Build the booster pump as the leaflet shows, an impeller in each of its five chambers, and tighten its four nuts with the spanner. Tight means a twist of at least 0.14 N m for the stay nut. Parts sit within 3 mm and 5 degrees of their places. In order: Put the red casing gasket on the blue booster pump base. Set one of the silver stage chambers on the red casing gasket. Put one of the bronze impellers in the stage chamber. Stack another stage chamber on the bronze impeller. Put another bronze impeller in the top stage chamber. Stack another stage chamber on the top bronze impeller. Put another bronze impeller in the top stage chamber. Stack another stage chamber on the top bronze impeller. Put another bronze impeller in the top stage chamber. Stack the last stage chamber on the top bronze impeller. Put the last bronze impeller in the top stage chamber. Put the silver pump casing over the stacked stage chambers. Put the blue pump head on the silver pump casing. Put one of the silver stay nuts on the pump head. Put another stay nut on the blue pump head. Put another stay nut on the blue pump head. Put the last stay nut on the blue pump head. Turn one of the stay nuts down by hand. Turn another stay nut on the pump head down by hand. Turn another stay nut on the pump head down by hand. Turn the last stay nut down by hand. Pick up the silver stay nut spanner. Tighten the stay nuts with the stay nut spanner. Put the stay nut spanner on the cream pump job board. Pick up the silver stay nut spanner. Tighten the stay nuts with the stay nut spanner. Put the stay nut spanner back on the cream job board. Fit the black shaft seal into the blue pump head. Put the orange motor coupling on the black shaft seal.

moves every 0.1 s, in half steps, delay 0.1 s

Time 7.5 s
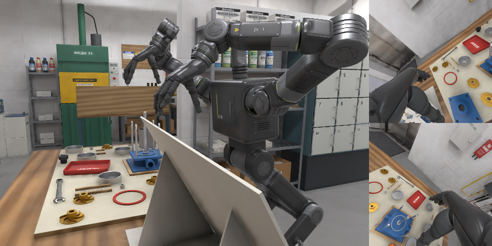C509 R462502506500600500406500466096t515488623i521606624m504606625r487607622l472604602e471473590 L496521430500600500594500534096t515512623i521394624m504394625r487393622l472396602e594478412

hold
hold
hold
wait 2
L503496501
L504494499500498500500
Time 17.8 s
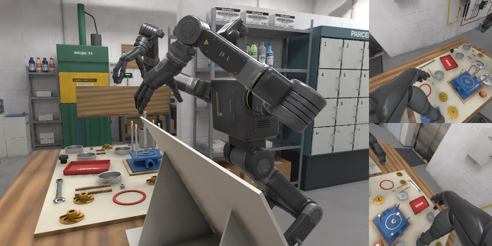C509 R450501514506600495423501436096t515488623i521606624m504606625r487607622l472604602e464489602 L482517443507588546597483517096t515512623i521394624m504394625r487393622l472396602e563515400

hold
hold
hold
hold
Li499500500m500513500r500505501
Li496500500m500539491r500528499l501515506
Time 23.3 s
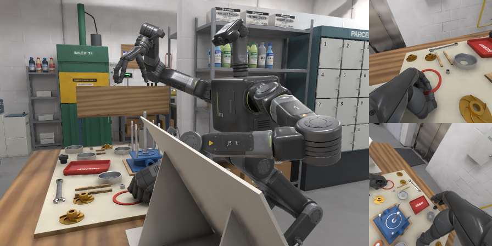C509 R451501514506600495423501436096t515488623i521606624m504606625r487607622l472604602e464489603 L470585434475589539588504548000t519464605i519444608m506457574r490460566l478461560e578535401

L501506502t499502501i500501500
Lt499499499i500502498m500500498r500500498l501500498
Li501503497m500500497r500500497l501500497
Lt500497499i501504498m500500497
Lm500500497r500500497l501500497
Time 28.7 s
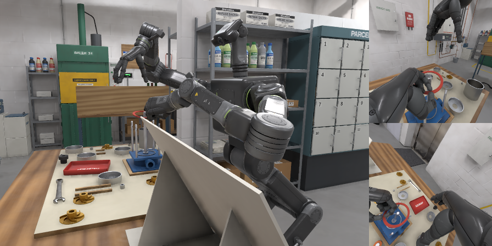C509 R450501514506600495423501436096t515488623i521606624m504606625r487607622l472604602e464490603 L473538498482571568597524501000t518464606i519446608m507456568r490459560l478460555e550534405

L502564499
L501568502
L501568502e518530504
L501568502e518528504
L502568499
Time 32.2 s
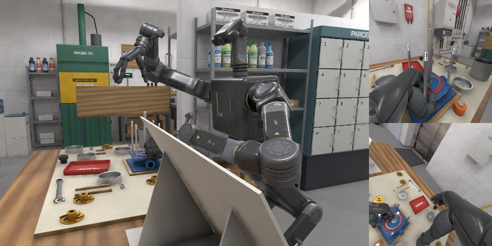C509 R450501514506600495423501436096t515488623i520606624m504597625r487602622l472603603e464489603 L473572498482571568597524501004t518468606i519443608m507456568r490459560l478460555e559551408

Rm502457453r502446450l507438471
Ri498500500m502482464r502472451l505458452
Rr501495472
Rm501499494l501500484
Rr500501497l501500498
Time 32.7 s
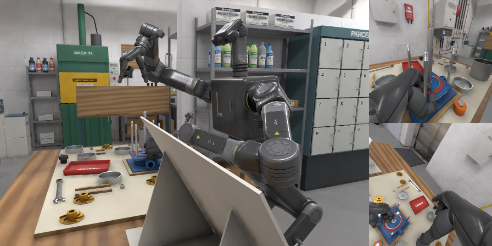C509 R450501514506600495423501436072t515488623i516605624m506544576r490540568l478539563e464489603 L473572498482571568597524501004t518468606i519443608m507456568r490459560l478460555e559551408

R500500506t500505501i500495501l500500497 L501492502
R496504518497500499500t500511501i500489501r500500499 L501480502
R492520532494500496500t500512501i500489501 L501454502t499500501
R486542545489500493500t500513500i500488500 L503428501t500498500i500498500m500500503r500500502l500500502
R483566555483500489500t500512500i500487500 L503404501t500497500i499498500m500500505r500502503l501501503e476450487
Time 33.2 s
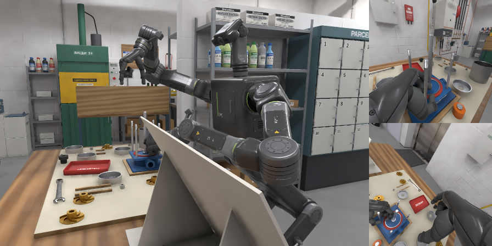C509 R449504518507599492423501436055t515499624i516594625m507544574r490540566l478539559e464492606 L473566498482571568597524501004t518468607i519442608m507456568r490459560l478460555e558550408

R480586558478500487500t499513500i499487500 L501386502i499499499r500502503l501502503e472440487
R482596557475498483500t500514500i500487500 L500380500497500499500m500500503r500501503l501501503e468434488
R483602555472498482500t500512500i500488500 L502378495495502498500l500500502
R485604554471498483500t500510500i500488500 L508390474492502496500m500500502
R485602552471500483500t500508500i500489500 L513410440487504492500r500499501
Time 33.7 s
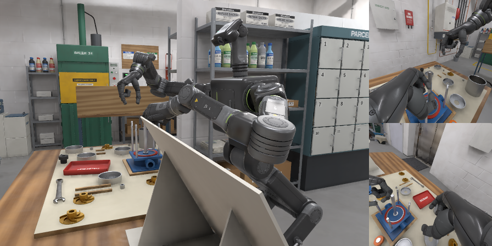C509 R445526530520594473423498436026t515518624i515574625m507544574r490540566l478539559e469511627 L473539497483573566597523500002t518466607i518441608m507456573r490460565l479461559e552536405

R484604550470500481500t500509500i500490500e563556577 L518436409481506490500
R484604550472500480500t500509500i500495500e561544565 L521460391477508489500
R482604551472498480500t500503500i500496500e558536556 L523478386476510487500
R483604553472498482500t500504500 L523490386476510485500
R481598554476500485500t501504499i501494499m500500499r500500499 L522496384474510486500
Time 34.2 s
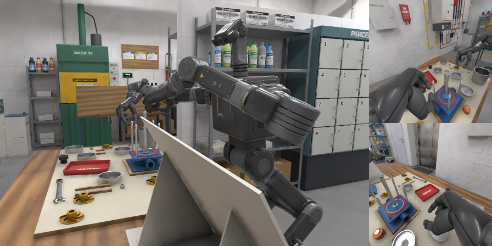C509 R441551542535581452424495436010t515529624i515563625m507544574r490540566l478539559e483525645 L478528474493584553599514492002t518466607i518441608m507456574r490460566l479461560e561523401

R482584551481500488500t500502500i500499500m499500500r501500500 L523500386474510488500
R486564543487500492500t500501500i500501500r501500500 L522502388477508489500
R491544533492500494500r500500501 L521502397480506490500
R494524519495500498500r499500500 L517502417485504493500
L513500440490504495500
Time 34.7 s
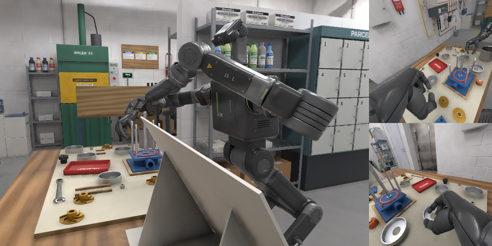C509 R437568552541571442423493437007t515531624i516562625m506544574r490540566l478539559e491530651 L483529447504593537599502484002t518466607i518441608m507456574r490460566l479461560e570520399

R501500502 L507500466
hold
hold
hold
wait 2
R502498499
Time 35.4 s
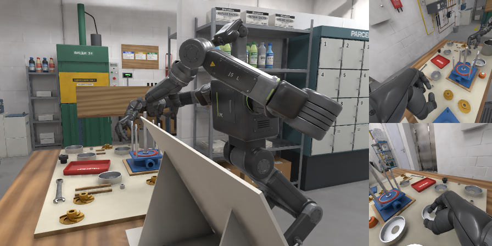C509 R437569553541570442423493437007t515531624i516562625m506544574r490540566l478539559e491531651 L485529440506594534598500482002t518466607i518441608m507456574r490460566l479461560e572520399

R501498497
hold
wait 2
R502506499
R502516499
R500532500
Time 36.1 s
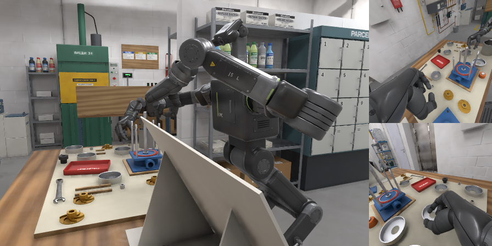C509 R437569552541570442423492437007t515531624i516562625m506544574r490540566l478539559e491531650 L485529440506594534598500482002t518466607i518441608m507456574r490460566l479461560e572520399

R500540500
R500538500
R502532499
R503522501
R503518501
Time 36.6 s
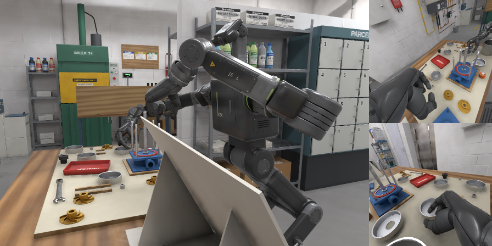C509 R437578552541570442423493436007t515531624i516562625m506544574r490540566l478539559e490534649 L485529440506594534598500482002t518466607i518441608m507456574r490460566l479461560e572520399

hold
R500502500
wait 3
Rt500505500i500496500
hold
Rt500505500i500496500
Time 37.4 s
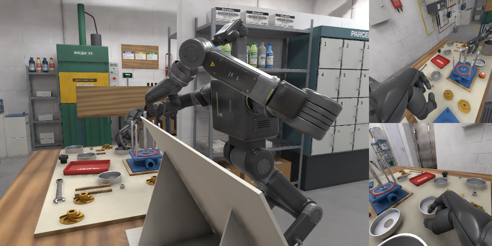C509 R437580552541570442423493436006t515532624i516561625m506544574r490540566l478539559e490535649 L485529440506594534598500482002t518466607i518441608m507456574r490460566l479461560e572520399

Rt500505500i501496500
Rt500505500i501496500
Ri500496500
Rt500505500i500496500
Rt500504499i500496499
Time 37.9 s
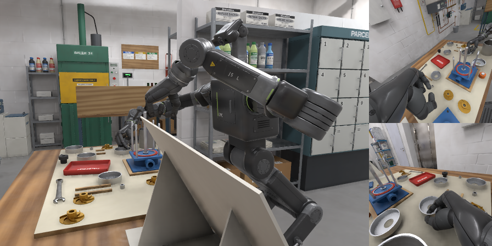C509 R437580552541570442423493437000t515539625i517555626m506544574r490540566l478539559e490535649 L485529440506594534598500482002t518466607i518441608m507456574r490460566l479461560e572520399

Rt501511495i502489495m501500497r500500498l501501498
Rt502518492i504482491r500500497
Rt502520491i504480491m501500497l501501497
Rm500500497r500500497
Rm500500497r500500497l501500498
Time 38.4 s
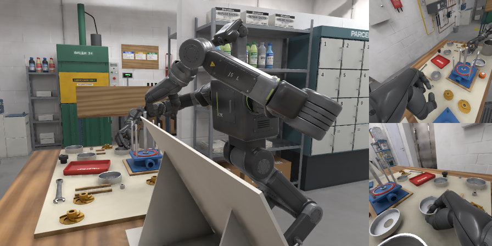C509 R437580552541570442423493436000t515542624i516553625m507544571r490540563l479540556e490535649 L485529440506594534598500482002t518466607i518441608m507456574r490460566l479461560e572520399

Rm500500497l500500498
Rm500500497r500500497l500500498
R502496499
R502490499m500500497r500501497l500501498
R502482499
R500468500m500500497r500501498l500501498
R502456499
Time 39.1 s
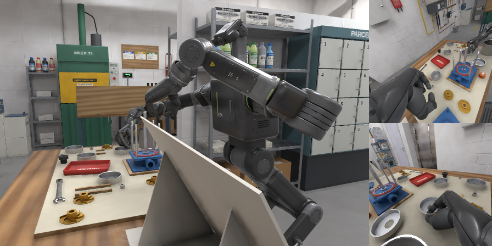C509 R437579552541570442423493437000t515542624i516553625m507544565r490541558l478541553e490535649 L485529440506594534598500482002t518466607i518441608m507456574r490460566l479461560e572520399

R505434496
R509414490497500503500t502518492m500501499r500501499l500501499
R518398479496502506500e503466509
R530392464493502509500e503466508
R540394452493502509500i504480490r500501499
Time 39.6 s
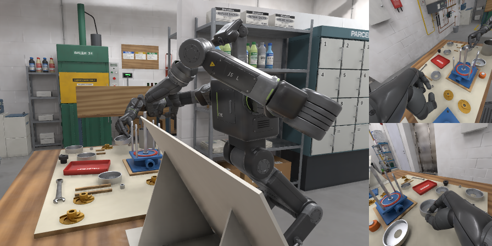C509 R438562550540570441423490437000t516542623i516554625m507545563r490542557l478542551e491530651 L484529440506594534598500482002t518466607i518441608m507456574r490460566l479461560e572520399

R546398443491502510500
R551404435491504510500
R554410430489504510500 L502498499
R557414427489504510500
R558420424489504510500
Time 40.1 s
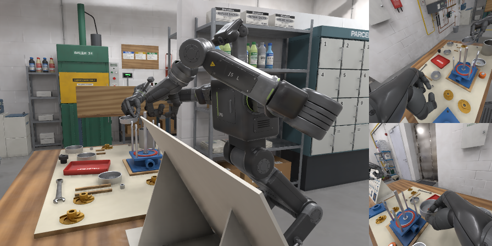C509 R449538536532569435422480440000t516542623i516554625m507545563r490542556l478542551e489524650 L485529440506594534598500482002t518466607i518441608m507456574r490460566l479461560e572520399

R561428421489504510500
R564436418491504510500
R562450418492502507500e443490440
R558462424491502505500
R545478442495502504500
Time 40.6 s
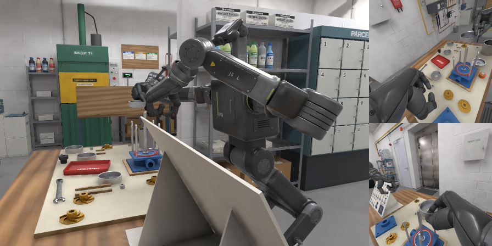C509 R463522516524566429423469444000t516542623i516554625m507545563r490542556l478542551e477522639 L485529440506594534598500482002t518466607i518441608m507456574r490460566l479461560e572520399

R531488461497502503500
R516494484
R507498495
R501498502498500501500
hold
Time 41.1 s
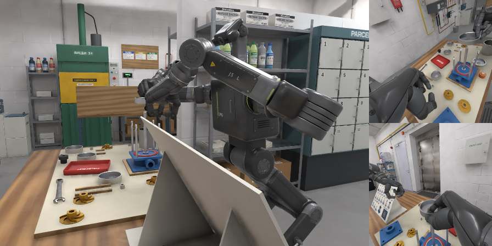C509 R470519507522565427423466446000t516542623i516554625m507545563r490542556l478542551e470522630 L485529440506594534598500482002t518466607i518441608m507456574r490460566l479461560e572520399

hold
R501508504499504498500t501517493
R503520503499506498500
R503532503497508499500
R503538501497506499500
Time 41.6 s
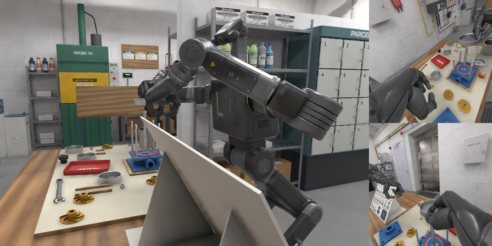C509 R470521507521564427422466448000t516542623i516554625m507545563r490542556l478542551e471524630 L485529440506594534598500482002t518466607i518441608m507456574r490460566l479461560e572520399

R501540502
R501538502
R503542501
R503550501e509524507
R503560503
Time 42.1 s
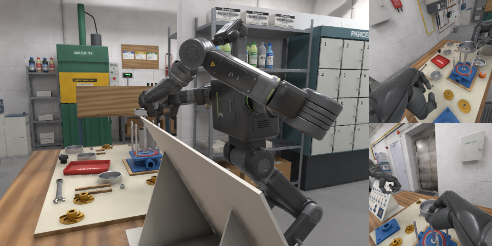C509 R470531507520564425420466450000t516542623i516554625m507545563r490542556l478542551e472530631 L485529440506594534598500482002t518466607i518441608m507456574r490460566l479461560e572520399

R501566504
R501568502
R501568502
R501568502
R501568502
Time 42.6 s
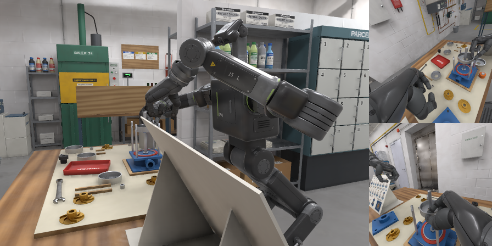C509 R470547507520564425420466450000t516542624i516554625m507545563r490542556l478542551e476539633 L485529440506594534598500482002t518466607i518441608m507456574r490460566l479461560e572520399

R501562502
R501554502
R501542502
R501534502
R501524502
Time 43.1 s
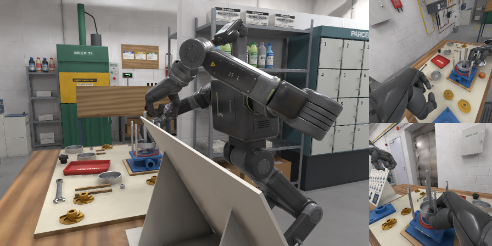C509 R470562507520564425420466450000t516542624i516554625m507545563r490542556l478542551e480548633 L485529440506594534598500482002t518466607i518441608m507456574r490460566l479461560e572520399

R499516503t500517493i504479490e503502501
R499506503
hold
hold
R500502500500502500500
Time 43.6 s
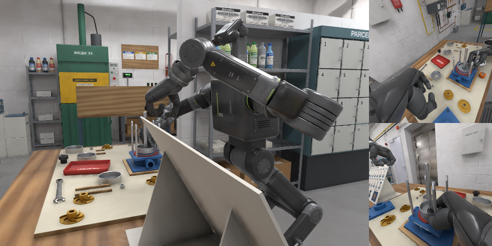C509 R470566507520564425420466450000t516542624i517554625m507545563r490542556l478542551e481550634 L485529440506594534598500482002t518466607i518441608m507456574r490460566l479461560e572520399

R500504500498504501500
R500508500
R500508500
hold
R501502502
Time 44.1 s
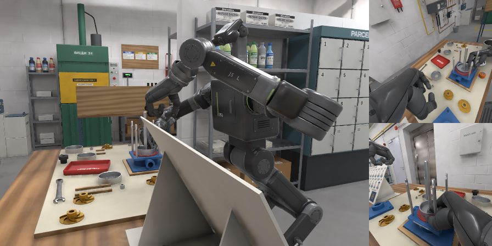C509 R470567506518563425419466452000t516542624i517554625m507545563r490542556l478542551e482552633 L485529440506594534598500482002t518466607i518441608m507456574r490460566l479461560e572520399

hold
hold
hold
Rt499509497i502489496
Rt500501500i500499500
Rt500499500i500501500
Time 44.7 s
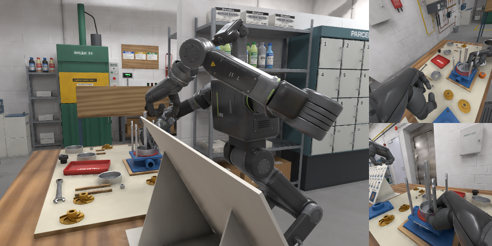C509 R470568506518563425420466452000t516542624i517554625m507545563r490542556l478542551e482552633 L485529440506594534598500482002t518466607i518441608m507456574r490460566l479461560e572520399

Rt500498500i500501500
Rt499497500i500501499
Rt499497500i500501499
Rt499496500
Ri499501500
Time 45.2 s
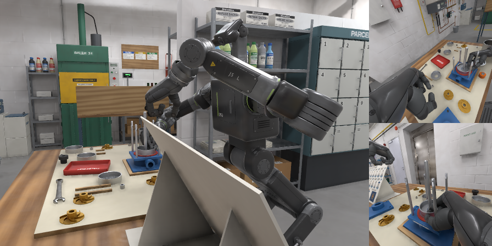C509 R470568507518563425420466452000t518541623i517557625m507545563r490542556l478542551e482552633 L485529440506594534598500482002t518466607i518441608m507456574r490460566l479461560e572520399

Rt498496501
hold
Rt497496501i500499500
Rt497495501
hold
R500498500
R500488500t496495502
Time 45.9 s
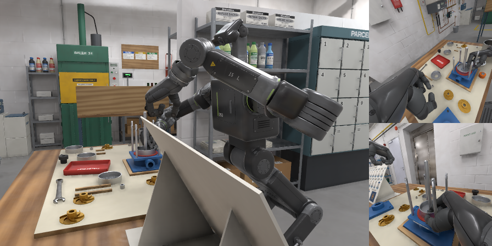C509 R470568506518563425419466452000t517540623i516557625m507545563r490542556l478542551e482552633 L485529440506594534598500482002t518466607i518441608m507456574r490460566l479461560e572520399

R501472502
R503444501
R501420502t501501500m500500501
R501400502i500501500m500501503r500498503l500500503
R499388504502502499500m500501504r500497503e466430493
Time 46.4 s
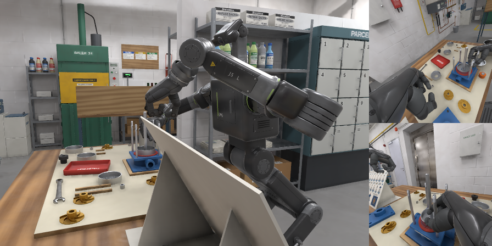C509 R470556506518563425419466452001t514535625i516557625m507545563r490542556l478542551e479547633 L485529440506594534598500482002t518466607i518441608m507456574r490460566l479461560e572520399

R488388515506504500500t501500499m500499506r500499506l500499504
R472398529513506500500t500499500m500499504r500500504l501497504
R449428552517506500500i500501500m500497505r500500503l501497504
R431462569517508500500t499497500i499504500m500499504r500500502
R422498579519510500500t500491500i499509500r500500502l500500502
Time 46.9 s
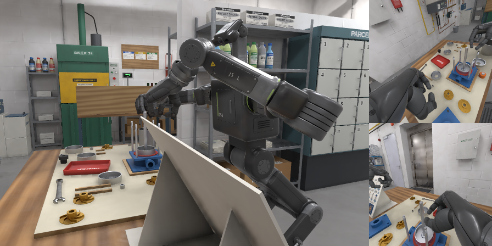C509 R461534515515571431417471453002t515534624i516559625m507543572r490540563l478539557e476527638 L485529440506594534598500482002t518466607i518441608m507456574r490460566l479461560e572520399

R422518579521510499500t500490500i499510500m499500502r500500502
R424532578523510500500r500500502l500500502
R425538575523510500500m500500501r500500502
R426544573523512498500m500500501e523488522
R428548572525512498500
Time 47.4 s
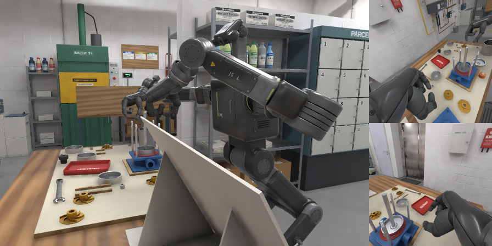C509 R444541532510581442413479455016t515525624i515569625m506543574r490540565l478539560e483523645 L485529440506594534598500482002t518466607i518441608m507456574r490460566l479461560e572520399

R427550570525512498500
R429552570522510496500
R427552570522510496500
R427552570522510496500
R429554570522510496500
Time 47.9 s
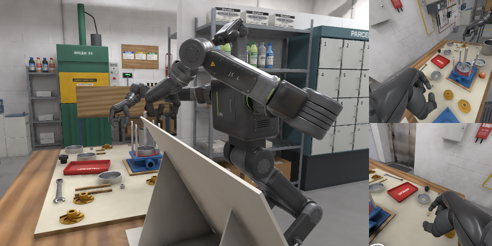C509 R425554550508590458409490460017t515525624i515569625m506543574r490540566l478539560e485523647 L485529440506594534598500482002t518466607i518441608m507456574r490460566l479461560e572520399

R432554566518510498500
R437550563516510497500
R447542553512508498500
R459530540510504499500
R472520529506502500500
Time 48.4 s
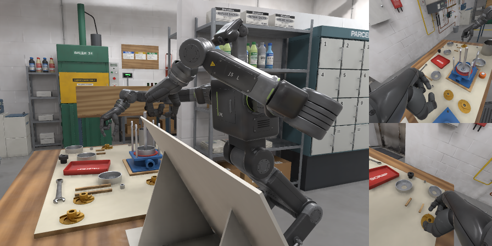C509 R410567565509595470406498466017t515525624i515569625m506543574r490540566l478539560e484525645 L485529440506594534598500482002t518466607i518441608m507456574r490460566l479461560e572520399

R486508515
hold
R502498499
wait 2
R502512499
R502526499e500500500
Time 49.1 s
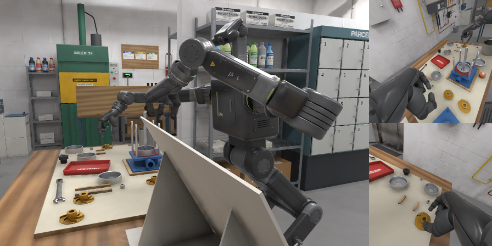C509 R407569568509596472406499466017t515525624i515569625m506543574r490540566l478539560e483526645 L485529440506594534598500482002t518466607i518441608m507456574r490460566l479461560e572520399

R502540499
R500542500
R503538501
R503528501
R503514501
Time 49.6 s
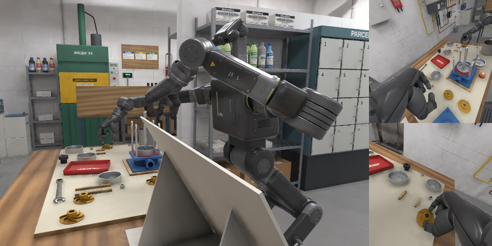C509 R407578568509596472406499466017t515525624i515569625m506543574r490540566l478539560e483527644 L485529440506594534598500482002t518466607i518441608m507456574r490460566l479461560e572520399

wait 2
Ri500500501
Rt500501500
Rt500506500i500497500
R502504499i500495500
Rt500501500
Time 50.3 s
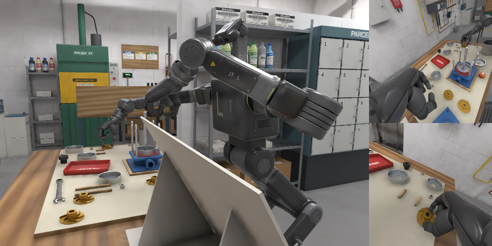C509 R407579568508596471406498466016t515525625i515568626m506543574r490540566l478539560e483528644 L485529440506594534598500482002t518466607i518441608m507456574r490460566l479461560e572520399

Ri500494500
Ri500494499
Ri500493499
hold
Rt500505499i500497499
Rt501510498i501494498m500500498r500500499l501500499
Rt501514497i502489497m500500497r500500497l501500497
Rt501515497i502488497
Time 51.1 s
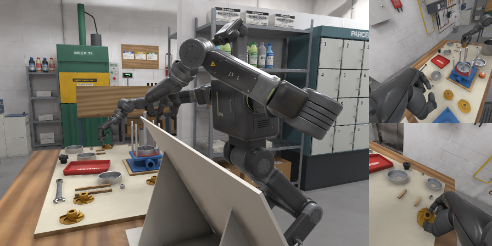C509 R407579568508596472406498466015t515524625i515563625m506544573r490540565l479539559e483528644 L485529440506594534598500482002t518466607i518441608m507456574r490460566l479461560e572520399

Rm500500497r500500497
Rm500500497r500500497l501500497
Rm500500497
Rm500500497r500500497
R503504501m500500497r500500497l500500498
R503498501
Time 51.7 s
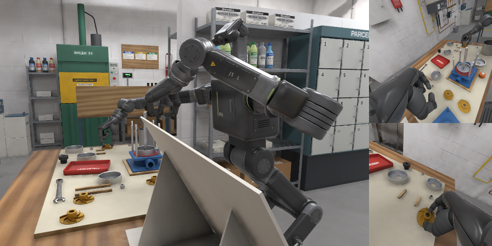C509 R407579568508596472406498466014t515524625i516563626m506544568r491540560l480539555e483528644 L485529440506594534598500482002t518466607i518441608m507456574r490460566l479461560e572520399

R503488501m500500497r499501498l500501498
R504472499
R505454496t502511497i501492497m500500497r499501499
R514440485t502508498i501495498m500501499r500502499l500501499
R526428472i501494498m500501501r500502500l500501500
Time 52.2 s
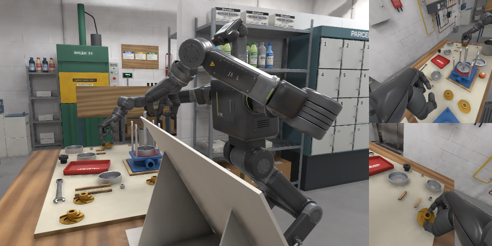C509 R407575568509596472406499466014t514524625i516563626m506544564r490541558l479540552e483527645 L484529440506594534598500482002t518466607i518441608m507456574r490460566l479461560e572520399

R542418451500498500500t502509498i501492498
R553414439t502510498i501491498
R560416430500498500500t502511497i501490497m500500499r500500499l500500499e478476480
R563420427500498500500t501513497i501489497m500500498e474474475
R564426424500496500500t502514497i501488497r500501499l500501499e470476468
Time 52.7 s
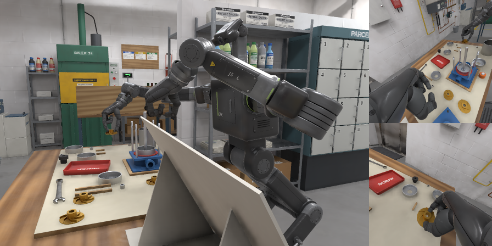C509 R417556556508596472406498465014t514525625i516563625m507545565r490542557l478541552e481522643 L485529440506594534598500482002t518466607i518441608m507456574r490460566l479461560e572520399

R566428422e465480461
R567430421500496500500r500501499e462476454 Le500494500
R570434422i502488496e462470448
R569434420499496498500
R571438420
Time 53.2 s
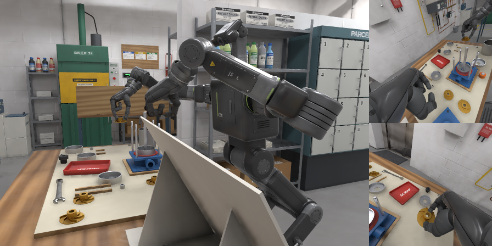C509 R433539537509596472407498463014t514525625i515563626m507545563r490543556l478542551e472516633 L484529440506594534598500482002t518466607i518441608m507456574r490460566l479461560e572519399

R571442418500496500500
R572442417500496500500
R572446415e469450411
R574450414500498500500
R569462420500498500500
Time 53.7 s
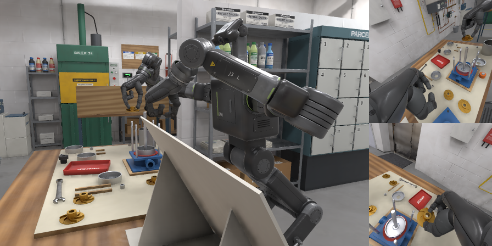C509 R450525516510596472408498461014t514524625i516562625m507545563r490543556l478542551e463507614 L485529440506594534598500482002t518466607i518441608m507456574r490460566l479461560e572519399

R564474430
R546492450
R526506472
R511508490
R504504501
